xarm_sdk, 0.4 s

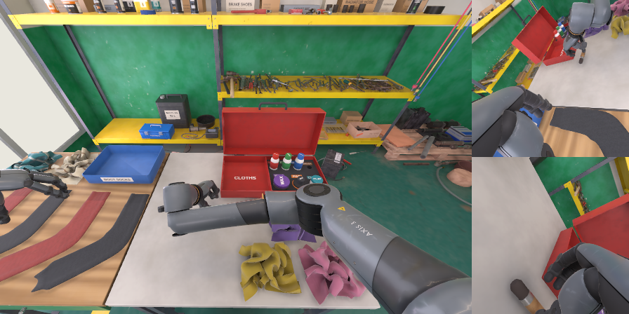R 519 91 880, -1 -40 -91, 100 -4 1, 39, tips 16 19 123, 26 75 125, 6 75 125, -13 40 66. L 394 530 1056, 0 1 -100, -69 72 1, 96, tips 17 13 122, 29 -106 123, 6 -107 125, -18 -107 121. Base. Head 0 42. Camera 134 0 1461, 74 0 -67, 0 -100 0
right.set_servo_cartesian([519.2, 90.8, 879.8, 179.5, 23.8, 87.4])
right.set_gripper_position(347)
right.move_thumb(16.4, 19.1, 123.5)
right.move_index(26.1, 75.0, 124.6)
right.move_middle(5.6, 74.7, 124.8)
right.move_ring(-13.1, 40.0, 66.5)
left.set_servo_cartesian([393.6, 530.4, 1055.6, 179.5, 0.5, -136.0])
left.set_gripper_position(850)
left.move_thumb(16.9, 12.7, 121.9)
left.move_index(29.1, -106.0, 123.5)
left.move_middle(5.6, -107.0, 124.6)
left.move_ring(-18.0, -107.0, 121.0)
base.move(0.0, 0.0, 0.0)
head.move(0.1, 42.1)

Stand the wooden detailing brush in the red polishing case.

right.set_servo_cartesian([518.0, 91.2, 865.1, 179.5, 23.9, 87.7])
right.set_gripper_position(254)
right.move_thumb(17.3, 24.1, 123.0)
right.move_index(26.0, 72.0, 124.1)
right.move_middle(5.6, 71.3, 123.9)
right.move_ring(-13.2, 40.1, 66.2)
left.set_servo_cartesian([393.5, 530.4, 1055.6, 179.5, 0.5, -136.0])
left.move_thumb(16.8, 12.6, 122.0)
left.move_middle(5.6, -106.9, 124.6)
base.move(-0.1, 0.0, 0.0)
head.move(0.0, 42.0)
